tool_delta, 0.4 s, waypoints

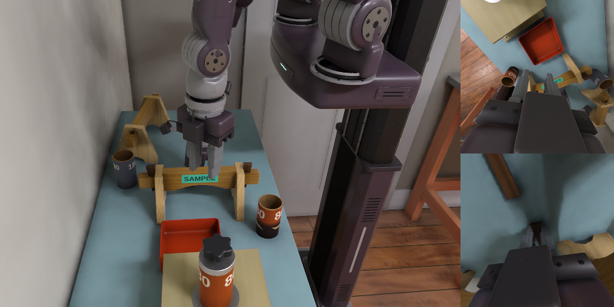R -85 629 805, -21 98 -2, 5 -1 -100, 17. L -31 430 591, -1 100 0, -84 -1 54, 34. Base. Camera 644, 2 56 83, 100 -4 0

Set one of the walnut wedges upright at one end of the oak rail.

R495498482500500500483 L500500500 B500500500
